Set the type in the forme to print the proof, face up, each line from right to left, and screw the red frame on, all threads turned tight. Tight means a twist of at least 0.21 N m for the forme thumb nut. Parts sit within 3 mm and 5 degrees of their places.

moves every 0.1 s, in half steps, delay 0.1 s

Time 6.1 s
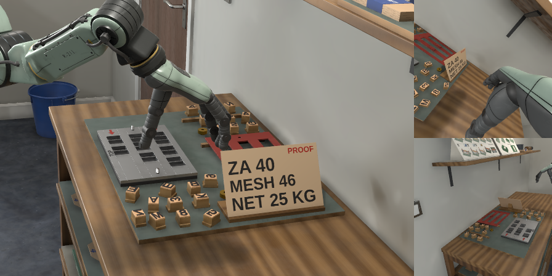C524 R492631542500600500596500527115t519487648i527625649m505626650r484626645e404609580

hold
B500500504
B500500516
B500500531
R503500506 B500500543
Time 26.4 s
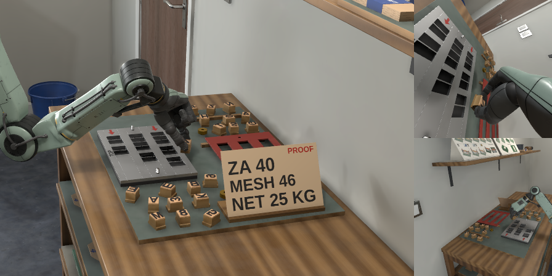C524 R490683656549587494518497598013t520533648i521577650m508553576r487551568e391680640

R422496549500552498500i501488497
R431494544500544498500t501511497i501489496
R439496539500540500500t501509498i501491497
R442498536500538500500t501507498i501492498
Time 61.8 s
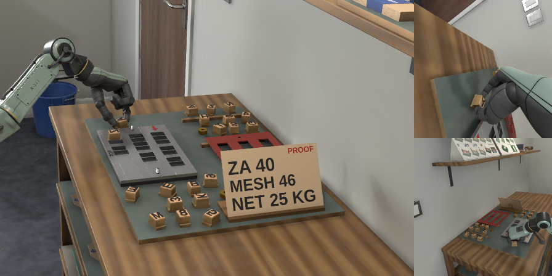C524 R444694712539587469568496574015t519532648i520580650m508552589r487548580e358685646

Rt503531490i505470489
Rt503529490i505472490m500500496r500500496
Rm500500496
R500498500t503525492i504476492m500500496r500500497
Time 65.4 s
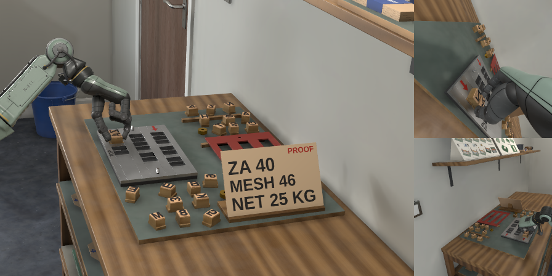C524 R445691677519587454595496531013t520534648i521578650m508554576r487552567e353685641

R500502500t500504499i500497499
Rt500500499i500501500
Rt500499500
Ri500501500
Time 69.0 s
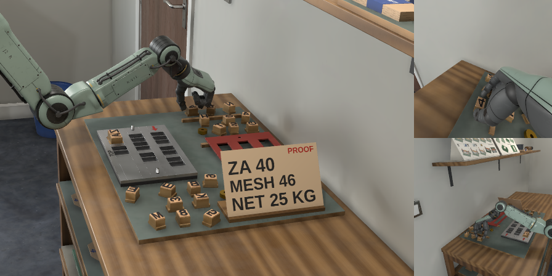C524 R496693742489594532593498536019t520529648i520582650m508553589r487549579e405670670

R500504500t500502500i500496500
R500502500t500502500i500495499
Rt501514496i502483495m500500497r500500497
Rt502525492i504474491m500500496r500500496
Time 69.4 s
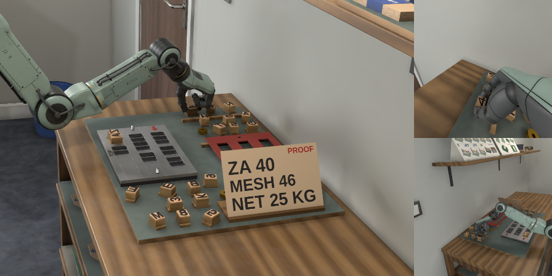C524 R496694742489594533593498536014t520532648i520578650m508553589r487549579e404671670

Rt502523493i504477492
R500498500i504478493m500500496r500500497
R500486500t502520494i504480493m500500496r500500497
R500472498t502518495i503481494m500500496r500500497
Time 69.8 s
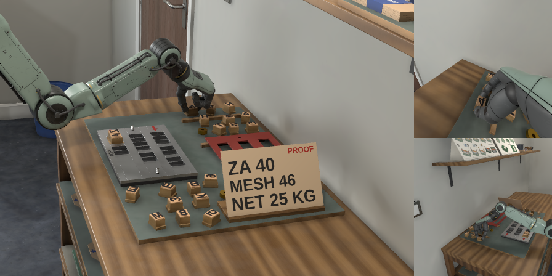C524 R496694742489594532593499536012t520534648i521577650m508553584r487549575e404671670

R495460491t502517496i502482495m500500496r500501497
R487458480t501516496i501483495m500500496r500501497
R471466452500502500500t502515496i502484495r500501497
R453478424t502513496i502486496m500501497r500501497
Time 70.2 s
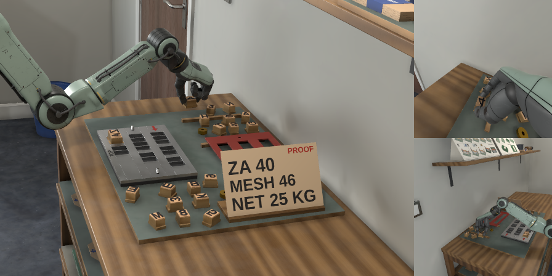C524 R494685738489594533593498536012t520533648i521577650m508553579r487550571e405670670

R442488405500502502500t502512497i502488497
R437494398500502502500t501511497i501489497r500501498
R435498396498504502500t501512497r499501499
R435498396
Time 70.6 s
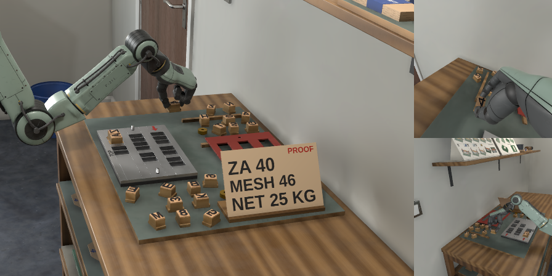C524 R481683717491594533594497534013t520533648i521577650m508554576r487551568e394677660

R437498396498502502500
R437496394500502502500
R435496394500502502500
R435498396498502502500
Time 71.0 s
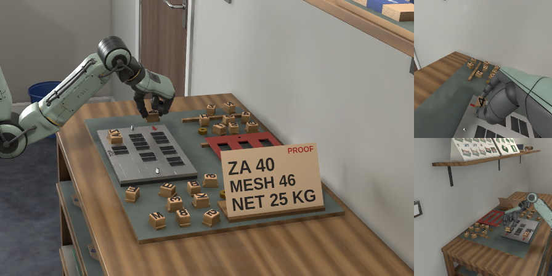C524 R467681694492594534595497531013t520533648i521577650m508554576r486551567e380683650

R438498400498504502500
R442500405
R451502420498502502500
R463506437
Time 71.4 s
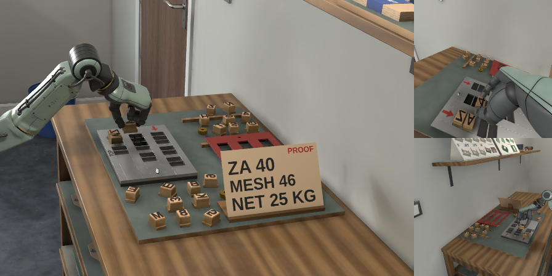C524 R454681673492594534596497528013t520533648i521577650m508554576r486551567e366685645

R476510461
R489512481
R497508492
R499504496
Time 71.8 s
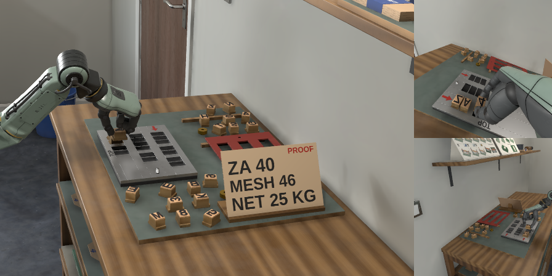C524 R449683666492594534596498528013t520533648i521577650m508554576r486551567e361685645

hold
hold
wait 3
R500510502
R500520502500502500500
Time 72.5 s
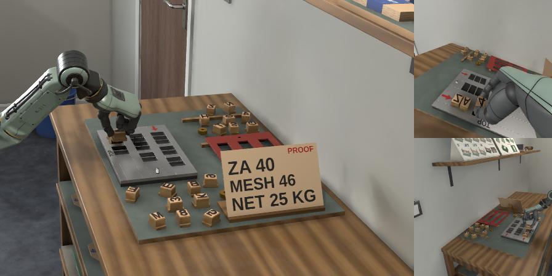C524 R449683666492594533596498528013t520533648i521577650m508554576r486551567e361685645

R500524500
R500524500
R500520500
R500514500
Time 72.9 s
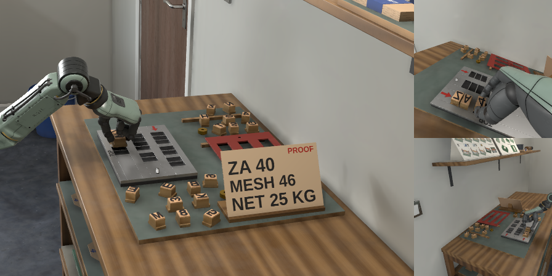C524 R449688666492594533596499528013t520533648i521577650m508554576r486551567e357685645

R500512500
R500512500
Rt501513497i502488497
hold
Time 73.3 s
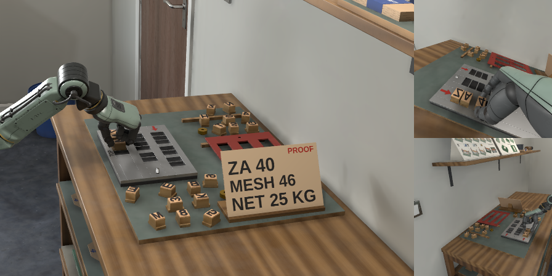C524 R449691666492594533596499528013t520533648i521577650m508554576r486551567e355685645

R500500500
hold
Rt501509498i501491498
R500502500t500503499i500497499
Rt500499500i500501500
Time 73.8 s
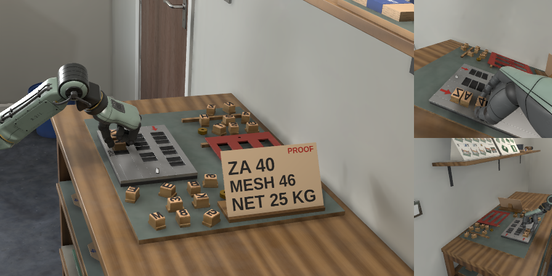C524 R449691666492594533596498527014t520533648i521577650m508554576r486551567e355685646

hold
Rt500499500i500501500
Ri500501500
R500498500t500497500i499503500
R500496500t500493500i499507500m500499504r500499503
R500494500t500490500i499510500m500499508r501498507
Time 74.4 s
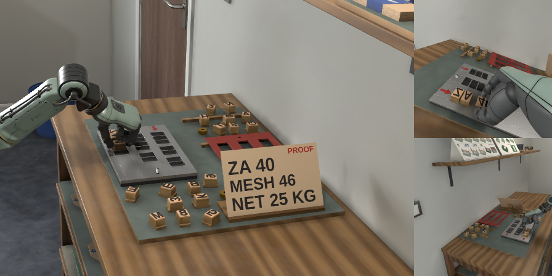C524 R449691666492594533596499527017t519531648i520580650m508554576r486551567e355685646

R500484500t500493501m500498509r501497508
R503472504t500497501m499500507r501498508
R514466512m499500505
R530466524498498500500r500500503
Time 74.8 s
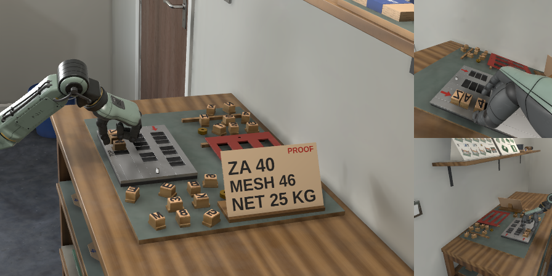C524 R450688666492594533596498527030t519522649i519590650m508552586r487548576e357685645

R557478547496498499500m500500502
R580492566496498499500r500500501
R592500578495496497500m500500501
R598504583495496497500
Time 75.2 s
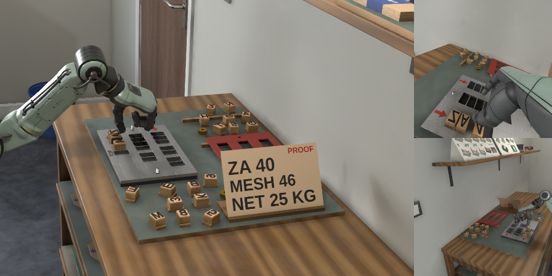C524 R461683675492595531596499529030t519522649i519590650m508552589r487548579e372684645

R598504583494498497500
R598504581493498495500
R598504581495498495500
R598506583495498495500
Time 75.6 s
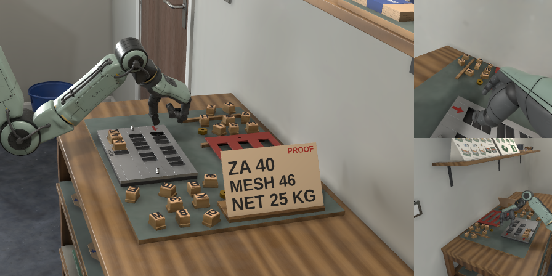C524 R483684693492596526595499532030t519522649i519590650m508552589r487548579e391679651

R598506583495498495500
R598504581495498495500
R594504578495498495500
R589506574495498495500
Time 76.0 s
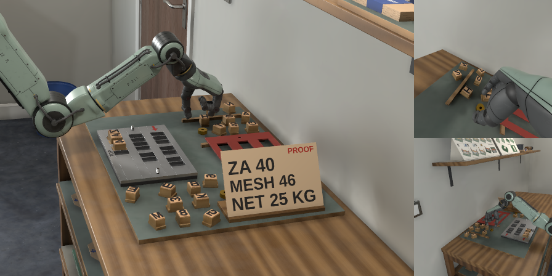C524 R505685711493597521594499534030t519522649i519590650m508552589r487548579e409670661

R577508562495498495500
R561510550
R539512533499500496500
R520512515
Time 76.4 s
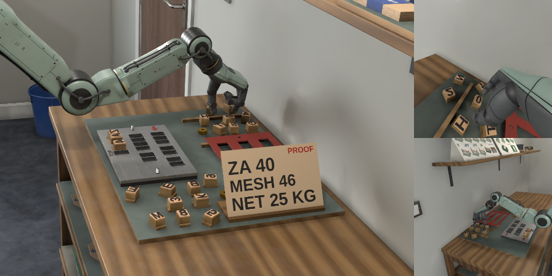C524 R522687725494598518593499536030t519522649i519590650m508552589r487548579e422658670

R508510503
R504504499
R502502500500500498500
R500502500
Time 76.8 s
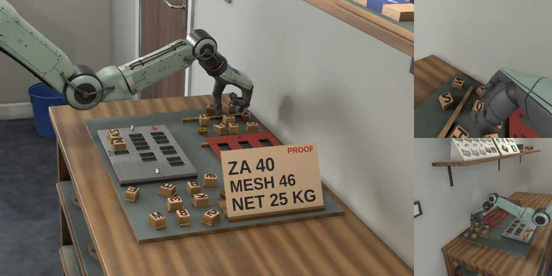C524 R524688727495598518593498536030t519522649i519590650m508552589r487548579e424656671

hold
hold
hold
R497504496500498500500t500505500i500496500
R495508493t500508500i500493500
